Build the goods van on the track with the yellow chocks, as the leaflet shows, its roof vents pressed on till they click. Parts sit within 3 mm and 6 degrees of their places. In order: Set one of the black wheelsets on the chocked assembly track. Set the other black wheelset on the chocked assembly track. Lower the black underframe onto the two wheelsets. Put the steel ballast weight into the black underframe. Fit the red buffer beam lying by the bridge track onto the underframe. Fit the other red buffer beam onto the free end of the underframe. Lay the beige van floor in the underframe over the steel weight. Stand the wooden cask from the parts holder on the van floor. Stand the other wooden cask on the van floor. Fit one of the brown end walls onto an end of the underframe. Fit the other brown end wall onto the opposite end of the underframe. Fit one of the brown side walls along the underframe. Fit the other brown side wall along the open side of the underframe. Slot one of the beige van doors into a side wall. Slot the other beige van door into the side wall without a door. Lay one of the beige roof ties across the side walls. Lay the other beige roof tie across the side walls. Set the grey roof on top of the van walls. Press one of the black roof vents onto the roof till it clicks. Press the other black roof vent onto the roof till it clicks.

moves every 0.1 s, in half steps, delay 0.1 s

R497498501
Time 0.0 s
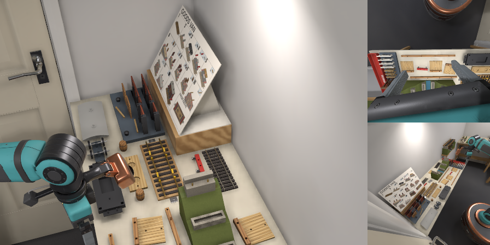C541 R430734424500600500452500588110

B505500500
B519501500
B535502500
B546502499
B547502499
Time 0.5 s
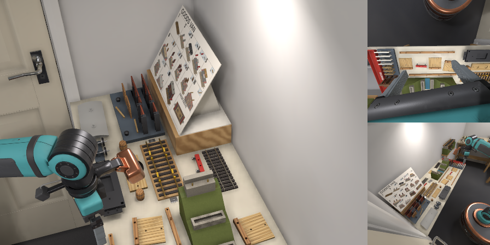C541 R441735430500600500452500588110

B539502499
B522501500
hold
hold
hold
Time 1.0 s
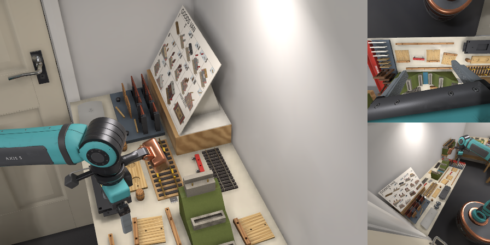C541 R449734435500600500452500588110

hold
hold
hold
hold
R494502513500496500462
R490510527500492500500
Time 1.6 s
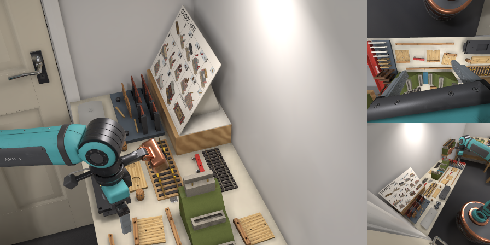C541 R450734435500600500452500588110

R482522550500484500500
R475532572500478500500
R469542592500472500500
R467546603501470498500
R466550609501468498500
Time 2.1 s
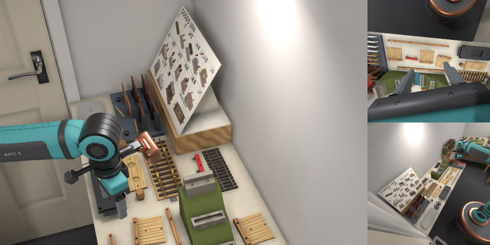C541 R445742450499600500439500579072

R466550609501468498500
R465550610500466500500
R466550609502466501500
R466550609502466501500
R466552609503468499500
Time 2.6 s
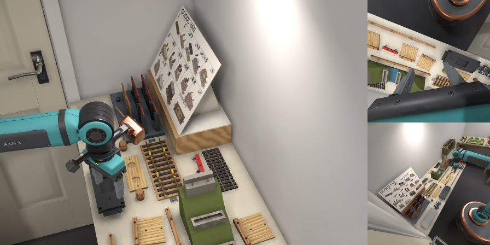C541 R438754475500600499420500560072

R466552609501468498500
R466550609501468498500
R466550609502468501500
R466550609502468501500
R466552609502466501500
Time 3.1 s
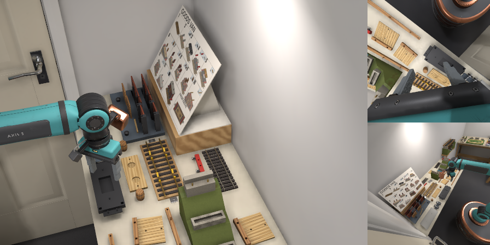C541 R430766499500600499407500538072

R466550609503466499500
R466550609503466499500
R466550609503468499500
R467552610502468501500
R468552608502468501500
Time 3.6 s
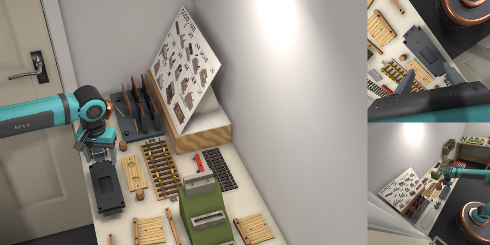C541 R423778524501600500401501512072

R468552608502466501500
R467550607502466501500
R467552607500466500500
R469548604500468500500
R474540585503474499500
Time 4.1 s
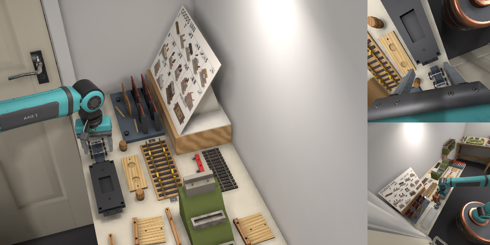C541 R415791549500600499401500485072

R481528564503482499500
R488518540502488501500
R492512528502492501500
R496506514
hold
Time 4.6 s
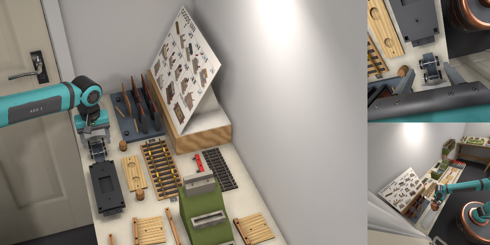C541 R412797562500600500404500473072

hold
R499498497500500500500
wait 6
R498496499
R499494497
hold
hold
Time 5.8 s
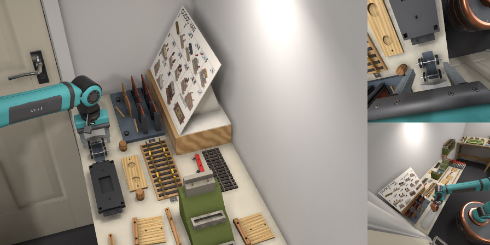C541 R412797562500600500404500473072

hold
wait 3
R498512496
R496526495
R496538495
R498538496
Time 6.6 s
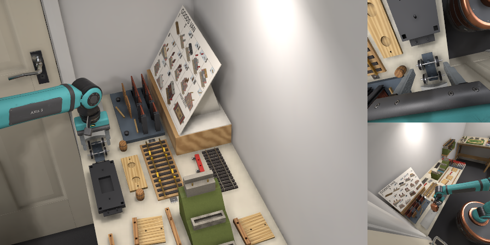C541 R411801561500600500404500473072

R498534499
R498526499
R498514499
hold
hold
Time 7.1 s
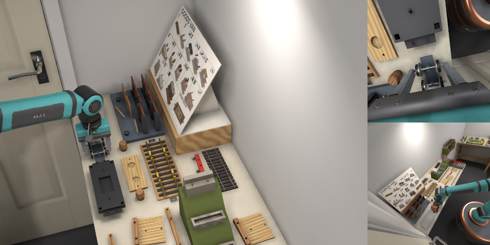C541 R411807561500600500404500473072

R501498498500500500481
hold
hold
R498496499
hold
R498496499500500500495
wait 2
R498474499
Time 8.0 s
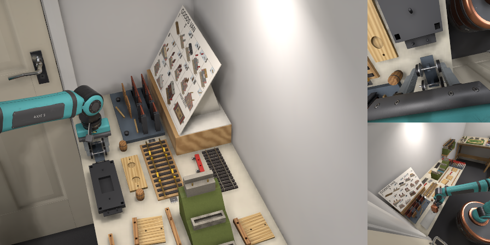C541 R411806561500600499404500473057

R504448498
R524420496
R549412494
R586432491
R615460488
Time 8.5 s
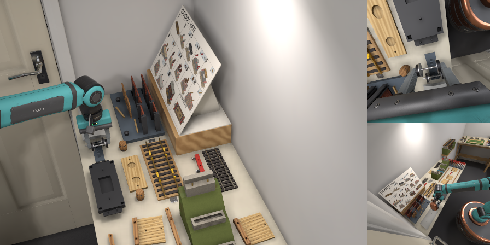C541 R417793561500600500404500472057

R633484486500500500500
R636494485
R635496487
R633498486
R625508487
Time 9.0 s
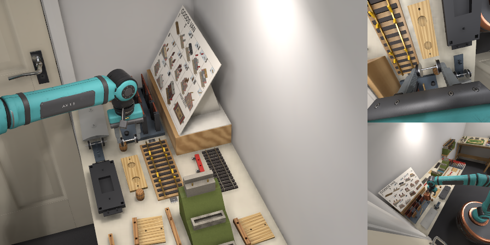C541 R447790559499600500404499472057

R607518488
R568532494
R531538496501498498500
R504528498
hold
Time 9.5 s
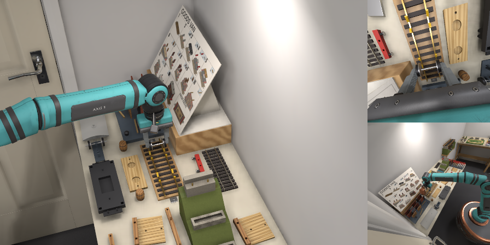C541 R465796557500600500404500472057

R498500499
hold
hold
R498498499
hold
R497498501
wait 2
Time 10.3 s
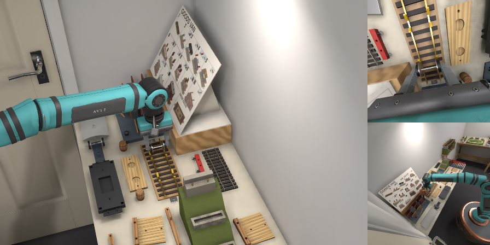C541 R465797557500600501404500472057

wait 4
R498500499
R498504496498500499500
R498508496
R497510498
R498510499
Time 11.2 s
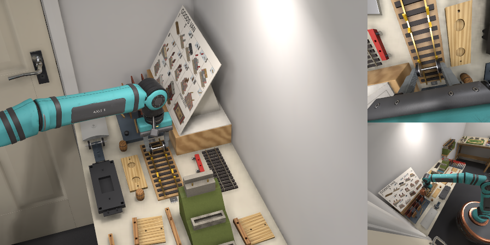C541 R465799557500600500404500472057

R498512499
R498512499
R498512499
R498508499
hold
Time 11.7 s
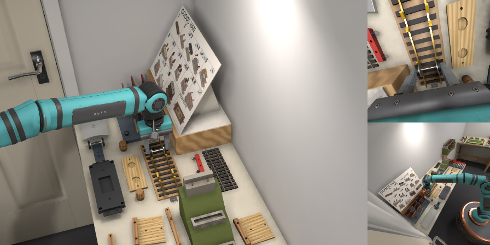C541 R465802557500600500404500472057

hold
hold
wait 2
R498496499500502500511
hold
hold
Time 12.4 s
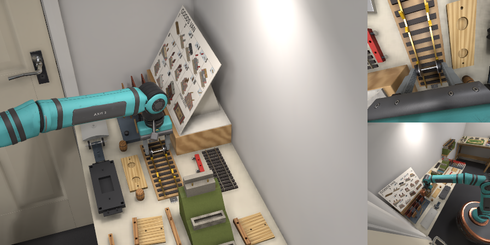C541 R465802557500600500404500472068

R498498499
R498486499
R498466499
R481446504
R451442514
R416454524
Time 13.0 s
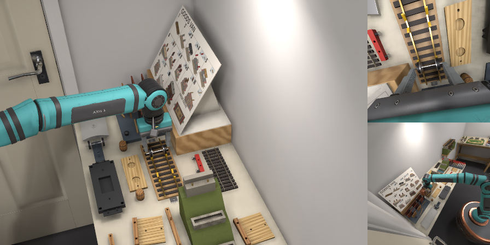C541 R463796557500600500404500473068

R390472531
R377490535
R374496538
R372498536502500501504
R372498536
